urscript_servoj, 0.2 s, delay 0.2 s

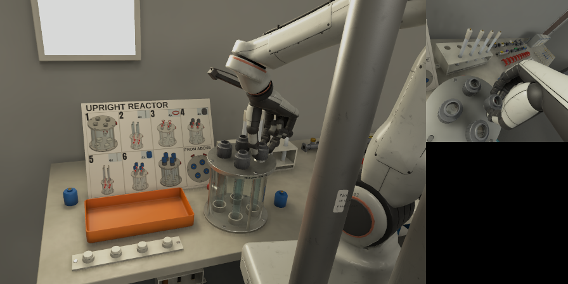R joints -33 -15 134 -63 75 83, 432 86 230, 0 0 -100, 63 -77 0, 32, tips 22 40 176, 34 94 177, 8 94 178, -14 58 84, -30 58 76. Torso joints 494. Base. Camera -405 374 642, 89 -16 -42, -15 -99 7
servoj([-0.5729, -0.2699, 2.3456, -1.0990, 1.3029, 1.4491])
rq_move(195)
set_thumb([0.022, 0.040, 0.176])
set_index([0.034, 0.094, 0.177])
set_middle([0.008, 0.094, 0.178])
set_ring([-0.014, 0.058, 0.084])
set_little([-0.030, 0.058, 0.076])
set_torso([0.494])
set_base([0.000, 0.000, 0.0000])

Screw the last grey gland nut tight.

servoj([-0.5525, -0.0071, 2.0881, -1.0759, 1.7497, 1.7641])
rq_move(223)
set_thumb([0.024, 0.069, 0.167])
set_index([0.032, 0.079, 0.174])
set_middle([0.008, 0.079, 0.172])
set_ring([-0.014, 0.059, 0.080])
set_little([-0.030, 0.059, 0.073])
set_base([0.000, 0.000, -0.0001])
